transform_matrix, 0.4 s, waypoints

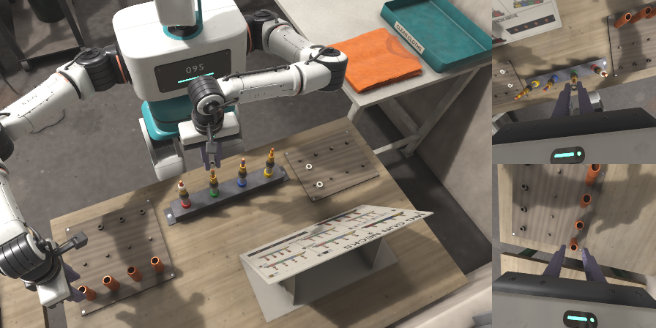R 521 -433 106, 0 0 -100, 99 14 0, 42. L 366 -32 208, 0 0 -100, -8 -100 0, 17. Base. Camera 831 -149 991, -47 22 -85, 37 93 3
right matrix: -0.137 0.991 -0.002 0.521 0.991 0.137 -0.001 -0.433 0.000 -0.002 -1.000 0.106; gripper: 0.042
left matrix: 0.997 -0.080 -0.001 0.366 -0.080 -0.997 -0.003 -0.032 -0.001 0.003 -1.000 0.208; gripper: 0.017
base: 0.000 0.000 0.000

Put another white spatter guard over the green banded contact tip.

right matrix: -0.132 0.991 -0.003 0.520 0.991 0.132 0.001 -0.433 0.001 -0.003 -1.000 0.105
left matrix: 0.997 -0.083 0.001 0.366 -0.083 -0.997 -0.005 -0.032 0.001 0.005 -1.000 0.204; gripper: 0.000
